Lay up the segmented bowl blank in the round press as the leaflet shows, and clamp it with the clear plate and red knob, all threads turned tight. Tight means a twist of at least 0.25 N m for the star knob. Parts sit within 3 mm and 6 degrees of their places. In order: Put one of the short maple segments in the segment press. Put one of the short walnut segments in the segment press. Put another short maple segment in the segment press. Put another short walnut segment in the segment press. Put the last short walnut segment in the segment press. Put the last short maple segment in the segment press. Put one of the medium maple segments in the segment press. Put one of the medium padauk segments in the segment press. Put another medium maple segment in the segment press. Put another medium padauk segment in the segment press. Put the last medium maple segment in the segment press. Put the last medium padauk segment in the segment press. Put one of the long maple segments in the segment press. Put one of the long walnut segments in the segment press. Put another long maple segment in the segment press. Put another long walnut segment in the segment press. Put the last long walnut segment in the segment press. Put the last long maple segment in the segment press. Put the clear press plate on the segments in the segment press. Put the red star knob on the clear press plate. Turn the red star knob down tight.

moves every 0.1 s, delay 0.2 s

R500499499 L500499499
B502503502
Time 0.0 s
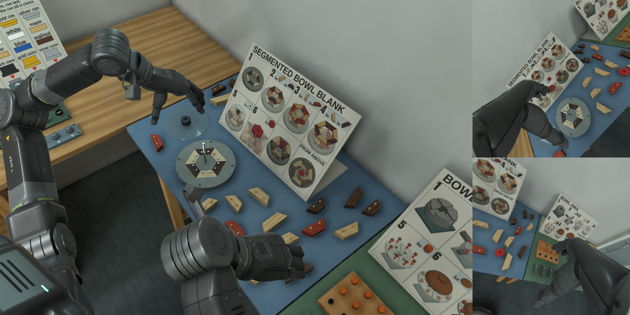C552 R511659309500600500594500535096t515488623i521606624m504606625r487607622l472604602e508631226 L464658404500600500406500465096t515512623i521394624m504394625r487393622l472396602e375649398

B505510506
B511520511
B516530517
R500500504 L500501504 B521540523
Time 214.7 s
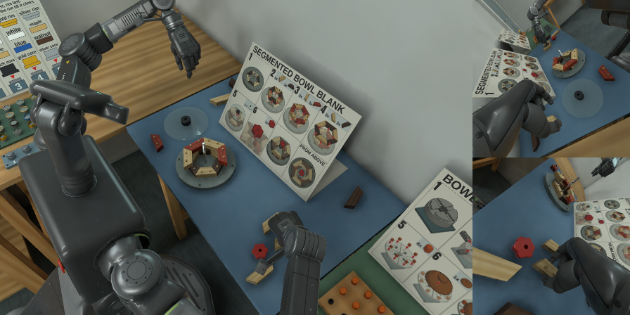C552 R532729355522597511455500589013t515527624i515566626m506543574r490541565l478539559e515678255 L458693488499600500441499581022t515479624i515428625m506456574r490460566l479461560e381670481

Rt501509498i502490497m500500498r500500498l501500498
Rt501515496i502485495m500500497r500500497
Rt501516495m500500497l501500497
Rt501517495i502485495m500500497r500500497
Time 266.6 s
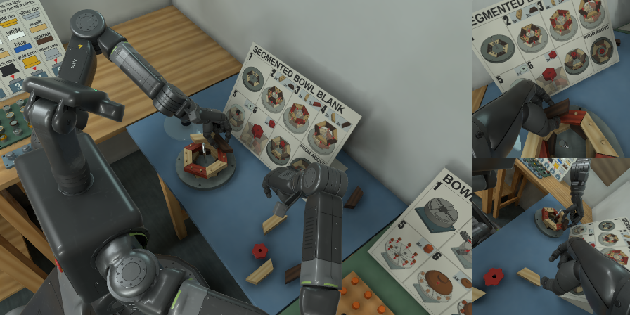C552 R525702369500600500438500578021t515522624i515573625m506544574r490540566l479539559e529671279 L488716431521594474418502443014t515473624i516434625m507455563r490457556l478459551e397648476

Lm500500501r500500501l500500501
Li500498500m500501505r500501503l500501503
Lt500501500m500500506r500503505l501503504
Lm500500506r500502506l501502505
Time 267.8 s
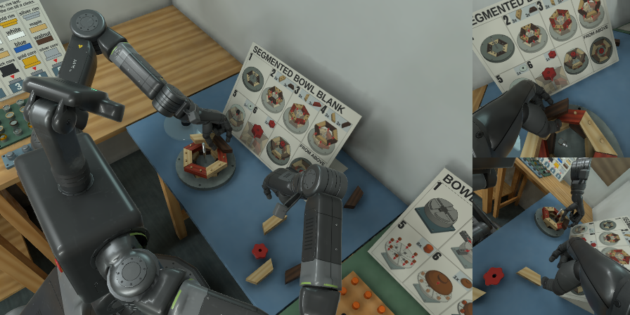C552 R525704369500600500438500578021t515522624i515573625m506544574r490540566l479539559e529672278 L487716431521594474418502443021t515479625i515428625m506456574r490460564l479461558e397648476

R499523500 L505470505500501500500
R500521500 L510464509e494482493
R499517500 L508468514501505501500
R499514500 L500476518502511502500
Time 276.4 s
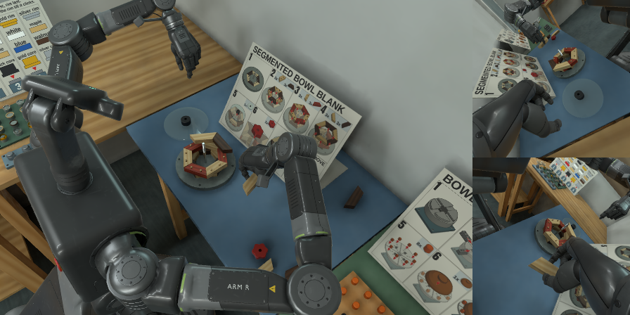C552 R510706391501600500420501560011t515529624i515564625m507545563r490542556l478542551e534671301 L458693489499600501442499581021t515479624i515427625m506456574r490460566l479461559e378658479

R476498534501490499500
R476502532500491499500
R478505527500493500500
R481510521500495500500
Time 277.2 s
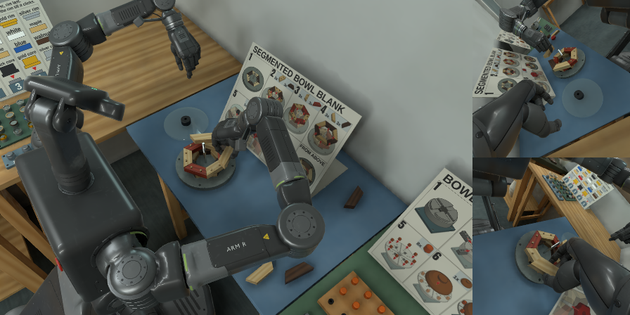C552 R493708413502600499409502541011t515529624i515564625m507545563r489543556l478542551e531671332 L458693489499600501442499581021t515479624i515427625m506456574r490460566l479461559e378659479

R498503500
R499500499
hold
hold
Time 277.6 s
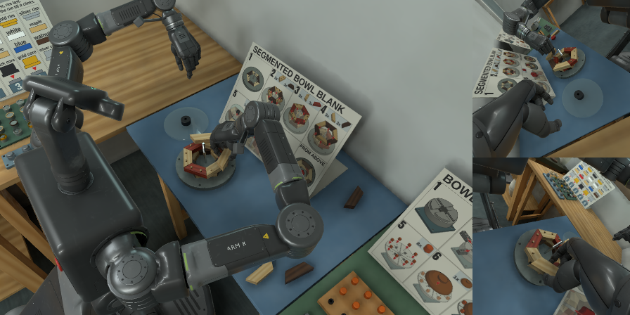C552 R491712415501600500409501541011t515529624i515564625m507545563r489543556l478542551e531672333 L458693489499600501442499581021t515479624i515427625m506456574r490460566l479461559e378659479

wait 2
R499500499
R497501499500499501500
R497502499
R497502499501500502500
R497501499
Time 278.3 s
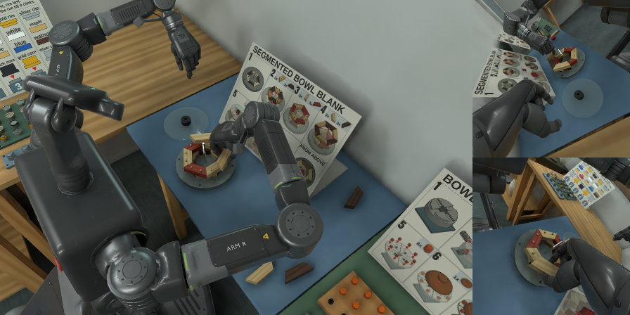C552 R491712415501600500409501541011t515529624i515564625m507545563r489543556l478542551e531673333 L458693489499600501442499581021t515479624i515427625m506456574r490460566l479461559e378659479

R497501498501500501500
R498501499
hold
R500501499
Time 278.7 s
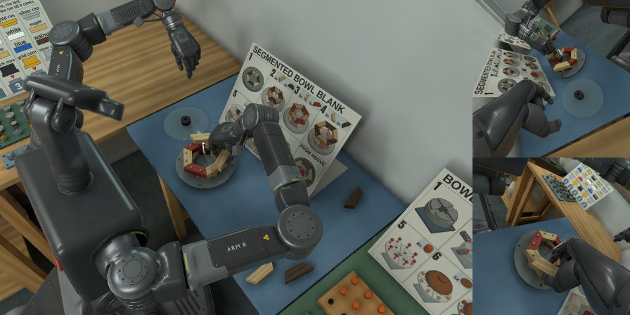C552 R489713415499600501409499541011t515529624i515564625m507545563r489543556l478542551e531674333 L458693489499600501442499581021t515479624i515427625m506456574r490460566l479461559e378659479

R500501498
R500502498
R500502499
R500503499
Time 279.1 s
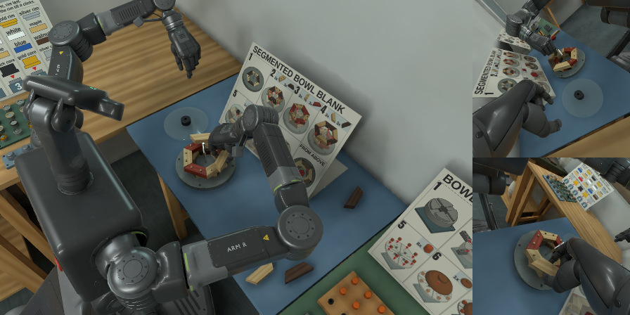C552 R489714415499600501409499541011t515529624i515564625m507545563r489543556l478542551e531675333 L458693489499600501442499581021t515479624i515427625m506456574r490460566l479461559e378659479

R500499499
hold
hold
hold
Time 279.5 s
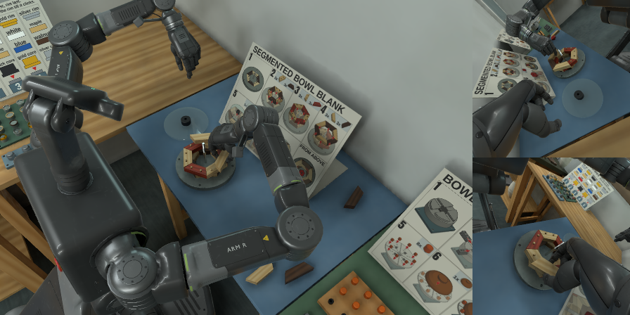C552 R489714415499600501409499541011t515529624i515564625m507545563r489543556l478542551e531675333 L458693489499600501442499581021t515479624i515427625m506456574r490460566l479461559e378659479

hold
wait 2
R500499499500501501500
R501499500
hold
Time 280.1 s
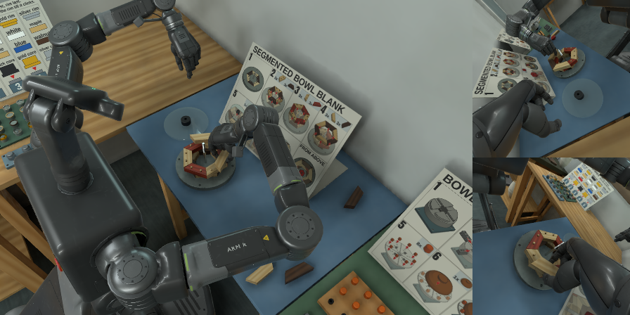C552 R489714415499600501409499541011t515529624i515564625m507545563r489543556l478542551e531675333 L458693489499600501442499581021t515479624i515427625m506456574r490460566l479461559e378659479

R500500499
R499501499
hold
R500501498
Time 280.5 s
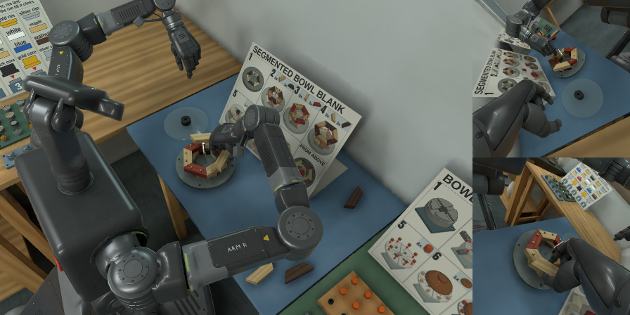C552 R490714415498600501409498541011t515529624i515564625m507545563r489543556l478542551e531675333 L458693489499600501442499581021t515479624i515427625m507456574r490460566l479461559e378659479

R500501498
R500502499
R499502499
R499502499
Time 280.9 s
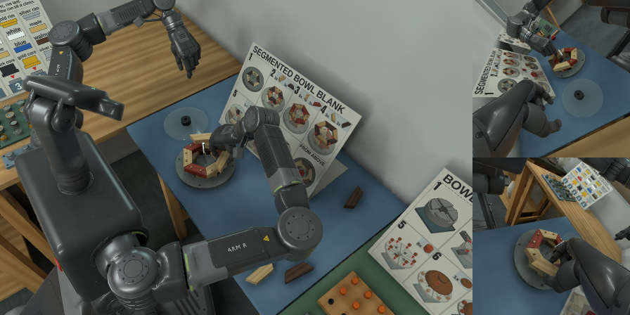C552 R490715415498600501409498541011t515529624i515564625m507545563r489543556l478542551e531676333 L458693489499600501442499581021t515479624i515427625m506456574r490460566l479461559e378659479

hold
hold
R500499499
Rt502515496
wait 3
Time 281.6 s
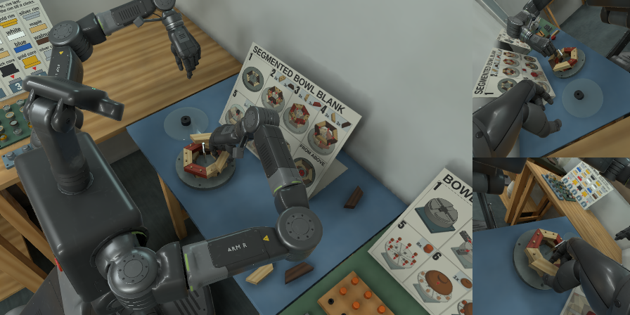C552 R490716415498600501409498541011t515529624i515564625m507545563r489543556l478542551e531676333 L458693489499600501442499581021t515479624i515427625m507456574r490460566l479461559e378659479

hold
Rt501509498i501490498
Rt500502500i500498500
Rt500499500i500501500
Rt500499500i500501500
Rt500498500i500502500
Rt500498500i500502500
Rt500495500i500505500m500499503r500499502l500499502
Rt500497500m500499506r500499504l500499503
Rr501497505l501498506
Rm499500506r500499506l501500504
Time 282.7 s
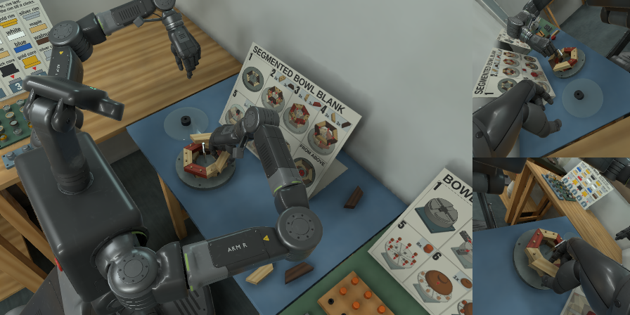C552 R490716415498600501409498541017t515525624i515569626m507545563r490542556l478541551e531676333 L458693489499600501442499581021t515479624i515427625m507456574r490460566l479461559e378659479

Rm499500506l500500502
Rm500500502r500501503l500500502
Rm500500502r500500502
Rm500500502r500500502
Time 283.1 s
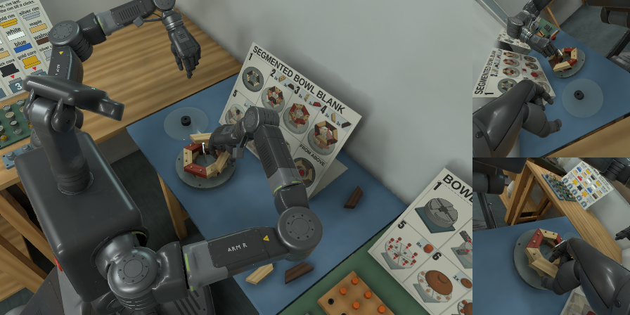C552 R490716415498600501409498541020t514523624i515572626m506544571r490540563l478540556e531676333 L458693489499600501442499581021t515479624i515427625m506456574r490460566l479461559e378659479

Rl500500501
hold
Rl501500501
R500497498t500499500i500500499
R499491498
R500484498l500499501
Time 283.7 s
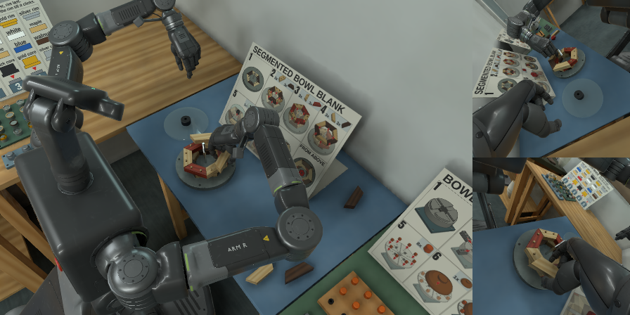C552 R490716415498600501409498541020t514523624i515572626m506543574r490541566l479540559e531676333 L458693489499600501442499581021t515479624i515427625m507456574r490460566l479461559e378659479

R502477498
R508473494
R515472486500502500500
R521478477500504500500e505489476
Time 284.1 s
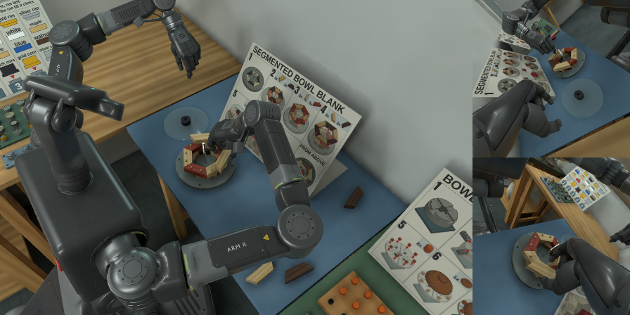C552 R490709415498600501409498541020t514522624i515572625m506544574r490541566l479539560e531674333 L458693489499600501442499581021t515479624i515427625m506456574r490460566l479461559e378659479

R523489468499507500500
R523498463499509500500
R521503460498509501500
R520504460498509501500e502503455
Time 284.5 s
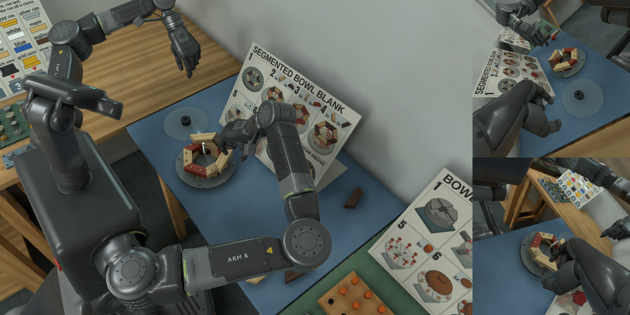C552 R499702405498600500412498548020t514522624i515572625m506544574r490541566l479539560e533670323 L458693489499600501442499581021t515479624i515427625m507456574r490460566l479461559e378658479

R520505460498509501500
R521505459499510501500
R521504460499510501500
R521504460498510501500e492501457
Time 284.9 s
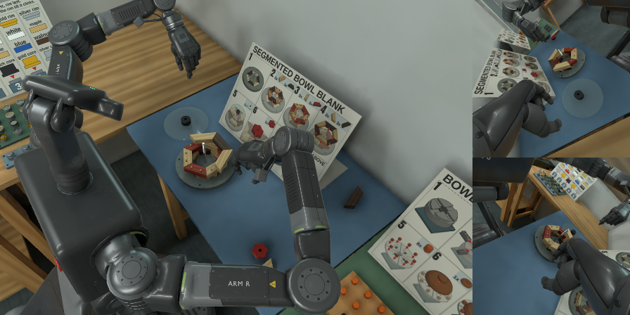C552 R508704388497600499420498560020t514522624i515572625m506544574r490541566l479539560e534672304 L458693489499600500442499581021t515479624i515427625m506456574r490460566l479461559e378658479

R521504460498509501500
R521504461498509501500
R521503461499509501500
R520503460499509501500
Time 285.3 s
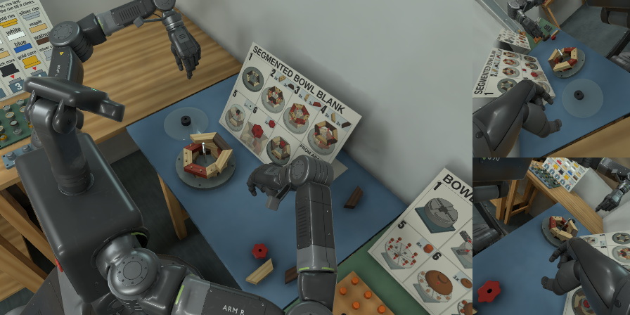C552 R517706372495600498429498571020t514522624i515572625m506544574r490541566l479539560e531673286 L458693489499600501442499581021t515479624i515427625m506456574r490460566l479461559e378659479

R519503459498509501500
R519504461498510501500e481498468
R520506462498510501500
R521506462499509500500
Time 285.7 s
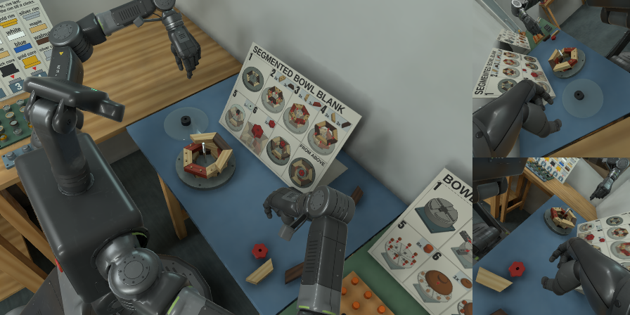C552 R526708355493600497440499580020t514522624i515572625m506544574r490541566l479539560e525675270 L458693488499600501442499581021t515479624i515427625m506456574r490460566l479461559e378659479

R521507463499509501500
R519508467499508501500
R514514474499506500500
R509519483499504500500
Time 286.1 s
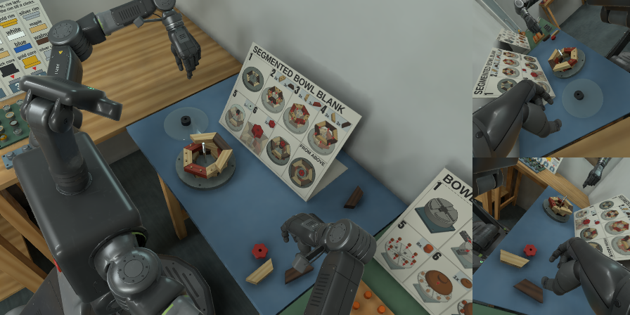C552 R534710342492600496450499586020t514522624i515572625m506544574r490541566l479539560e517674258 L458693488499600501442499581021t515479624i515427625m507456574r490460566l479461559e378658479

R504520491
R501517496
R499512499
R499508500
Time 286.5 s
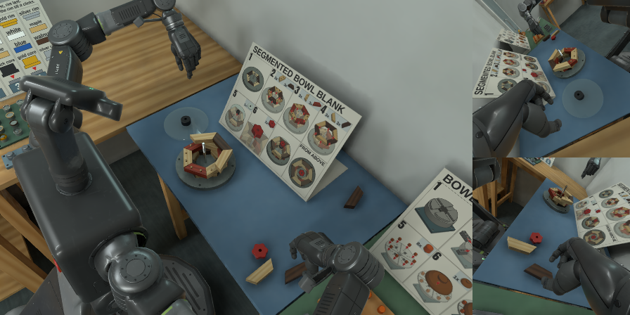C552 R539719333490599496456499590021t514522624i515572625m506544574r490541566l479539560e513675253 L458693488499600501442499581021t515479624i515427625m506456574r490460566l479461559e378658479

hold
hold
R499499500
hold
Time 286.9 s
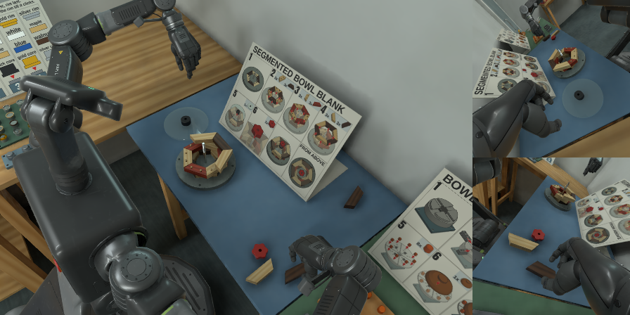C552 R539722333490599496456500590021t514522624i515572625m506544574r490541566l479539560e512676253 L458693488499600501442499581021t515479624i515427625m506456574r490460566l479461559e378658479

hold
R499502500
R499505501
R499510501
R499512500
R499512499
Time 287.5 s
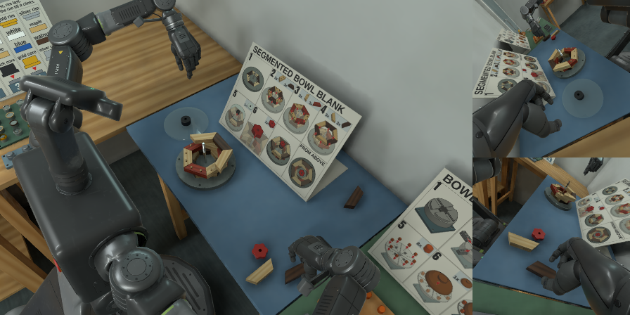C552 R539723334491599496456500590021t514522624i515572625m506544574r490541566l479539560e513676253 L458693488499600501442499581021t515479624i515427625m507456574r490460566l479461559e378658479

R499509499
R499506500
R499503500
R499501500
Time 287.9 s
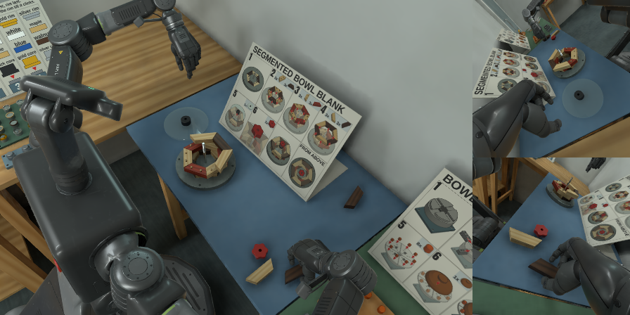C552 R539728334491599496455500590021t514522624i515572625m506544574r490541566l479539560e513676253 L458693488499600501442499581021t515479624i515427625m506456574r490460566l479461559e378658479

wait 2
Rt501503500i500498500
Rt501505500i500496500
hold
Rt500504500i500496500
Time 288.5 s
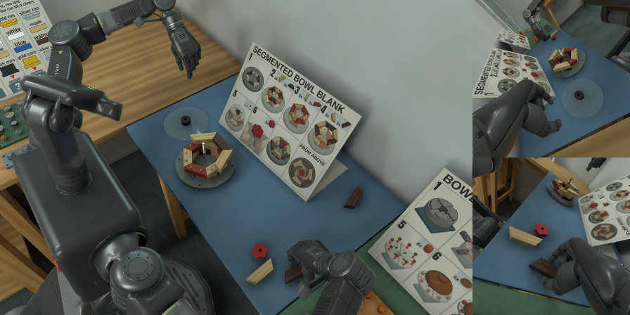C552 R539729334491599496456500590020t515522624i515572625m506544574r490541566l479539560e513677253 L458693488499600501442499581021t515479624i515427625m506456574r490460566l479461559e378658479

Rt500504500i500496500
Rt500504500i500496500
Rt500499500i500501500
Rt500505499i500495499m500500499r500500499l500500499
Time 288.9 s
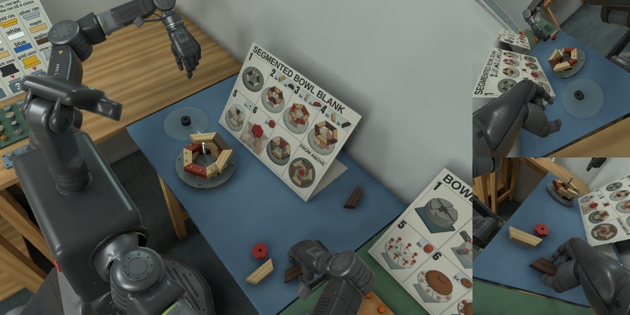C552 R539729334491599496456500590012t515528624i515567625m506543574r490541566l479539560e513677253 L458693488499600501442499581021t515479624i515427625m507456574r490460566l479461559e378658479

Rt501511497i502489497m500500497r500500497l501500497
Rt501515496i502485496
Rm500500497r500500497l501501497
Rt501515496i501486496m500500497r500500497l501500497
Ri502486496m500500497l501500498
Rm500500497r500500497l500500498
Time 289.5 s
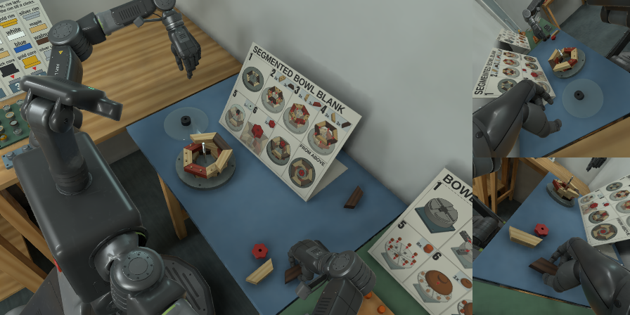C552 R539729334491599496456500590010t515529624i516565625m506544571r490540563l479539557e513677253 L458693488499600501442499581021t515479624i515427625m507456574r490460566l479461559e378658479

Rm500500497l500500498
hold
R500493499m500500497r500501497l500501498
R500485499
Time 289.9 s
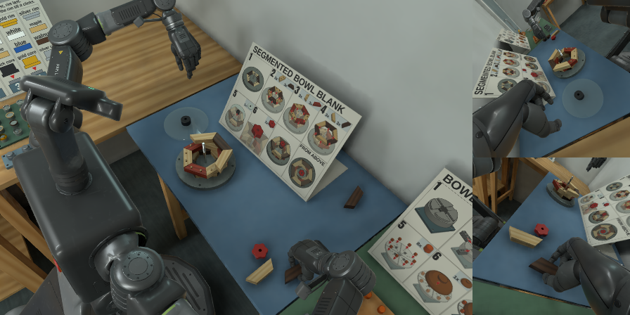C552 R539729334491599496456500590010t515530624i516565625m506544567r490540560l479539554e513677253 L458693488499600501442499581021t515479624i515427625m507456574r490460566l479461559e378658479

R499477501500501500500
R495471504m500501498r500501499l500501499
R486471514500502500500
R477476524500504500500
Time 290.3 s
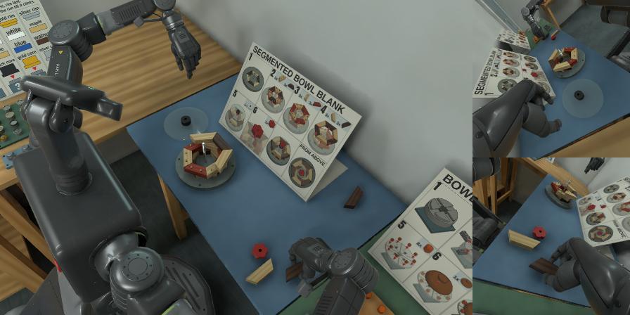C552 R539724334490599496456500590010t515530624i516565625m506544564r490541557l479540552e513676253 L458693488499600501442499581021t515479624i515427625m506456574r490460566l479461559e378658479

R472482530500505500500r499501499l500501500
R469486532500505500500
R468488533500505500500e510496511
R469489533501506500500
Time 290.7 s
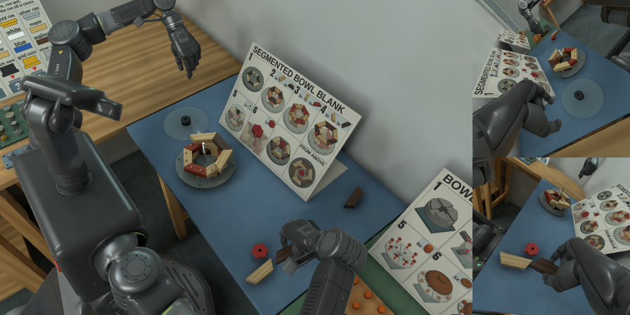C552 R531714342490599496460500592010t515530624i516565625m506545563r490542556l478541551e514675255 L458693488499600501442499581021t515479624i515427625m506456574r490460566l479461559e378658479

R468489534501506500500
R468489535501506500500
R469489534501505500500
R469490533501505500500e517493527
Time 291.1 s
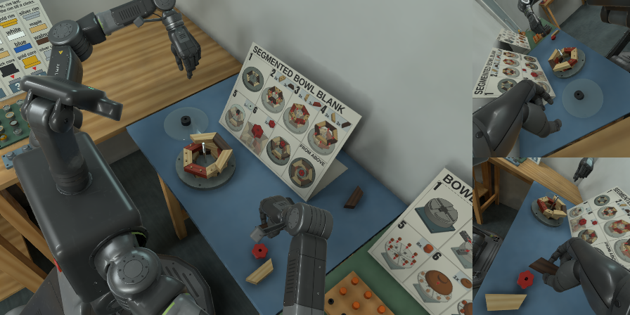C552 R518710357490599497468500595010t515530624i516565625m506545563r489542556l478542551e519674261 L458693488499600501442499581021t515479624i515427625m506456574r490460566l479461559e379658479

R470490532500506501500
R470490533500506500500
R470491534501505500500
R469495534501505500500t502515496r500501500
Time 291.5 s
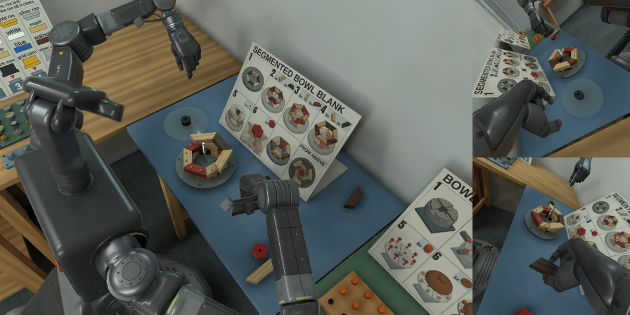C552 R505706371490599498475500597010t515530624i516565625m506545563r489542556l478542551e526672273 L458693488499600501442499581021t515479624i515427625m506456574r490460566l479461559e379659479

R470498533501505500500e512489543
R470500533501505500500
R470501532501505500500
R471503531501504500500
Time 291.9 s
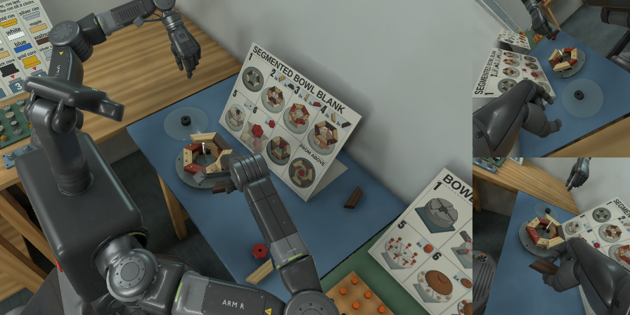C552 R492704385490599499482499598010t515530624i516565625m506545563r490543556l478542551e532668291 L458693489499600501442499581021t515479624i515427625m507456574r490460566l479461559e379659479

R476507526500503500500
R483511520500502500500
R490513514
R495513508501501500500
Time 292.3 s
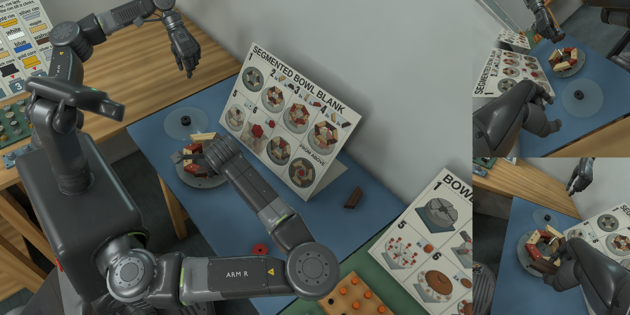C552 R480706399490600499488500599010t515530624i516565625m506545563r490543556l478542551e534665311 L458693489499600501442499581021t515479624i515427625m506456574r490460566l479461559e378659479

R498510503e500504504
R498506501
hold
hold
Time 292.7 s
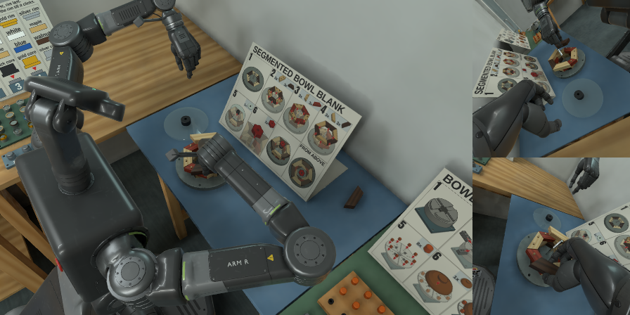C552 R478711403490600500490499599010t515530624i516565625m506545563r490543556l478542551e534667317 L458693489499600501442499581021t515479624i515427625m506456574r490460566l479461559e378659479

hold
hold
R500499498
hold
hold
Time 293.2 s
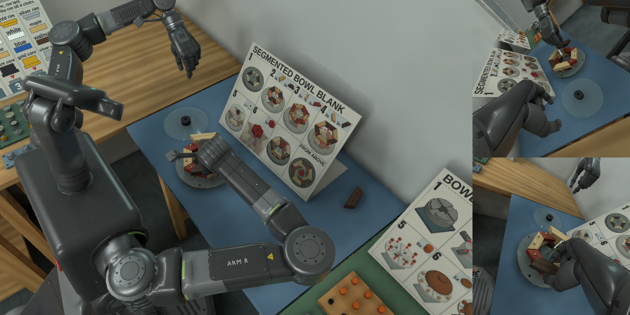C552 R477712404490600500489499599010t515530624i516565625m506545563r490543556l478542551e534667317 L458693489499600501442499581021t515479624i515427625m507456574r490460566l479461559e378659479

R500499498
hold
R500499498
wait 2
R500500499t503515495
R500501501
R499501502
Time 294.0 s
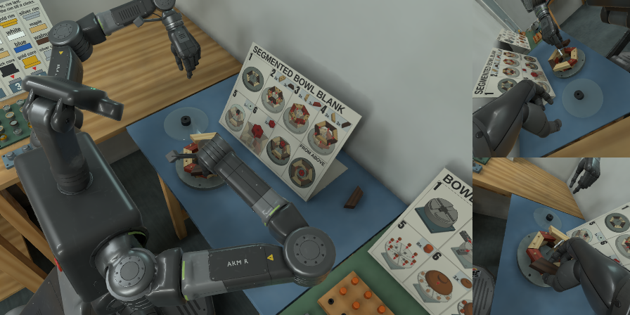C552 R477712403490600500489499599010t515530624i516565625m506545563r490543556l478542551e534667317 L458693489499600501442499581021t515479624i515427625m506456574r490460566l479461559e378659479

R499501502
R500502501
R500502501
R500501501
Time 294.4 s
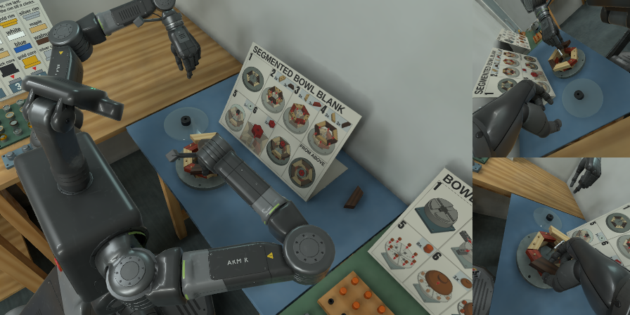C552 R477713405490600500489499599010t517530624i516566625m506545563r490543556l478542551e534668318 L458693489499600501442499581021t515479624i515427625m506456574r490460566l479461559e378659479

R500501500
R500501499t500514496
R499501499
R499502499
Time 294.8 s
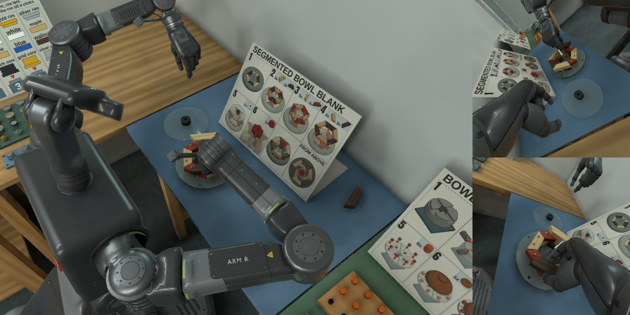C552 R477714405490600500489499599010t517530624i516566625m506545563r490543556l478542551e534669319 L458693489499600501442499581021t515479624i515427625m507456574r490460566l479461559e378659479

R499503499
R500502498
R500502498
R500502498
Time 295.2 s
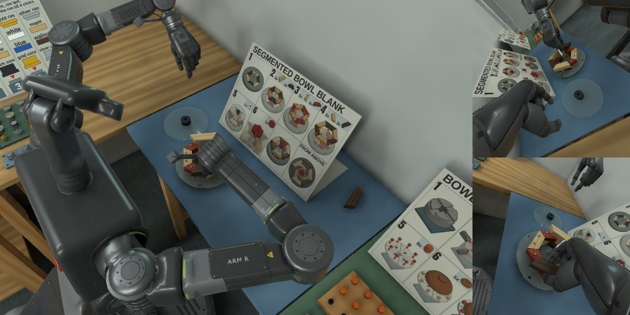C552 R477715405490600500489499599010t516530624i516566625m506545563r490543556l478542551e534669319 L458693489499600501442499581021t515479624i515427625m506456574r490460566l479461559e378659479

R499502498
R499502499500501500500
R500499499500500500500
hold
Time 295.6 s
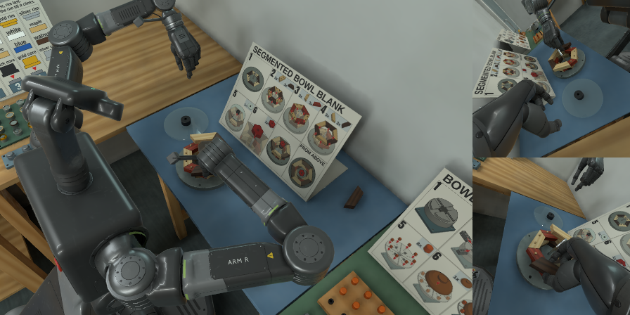C552 R477716405490600500490499599010t516530624i516566625m506545563r490543556l478542551e534670319 L458693489499600501442499581021t515479624i515427625m506456574r490460566l479461559e378658479

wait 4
Rt501512497i501488497
Rt500505499i500495499
R500500498500501500500t500499500i500501500
Rt500499500
Rt500498500i500502500
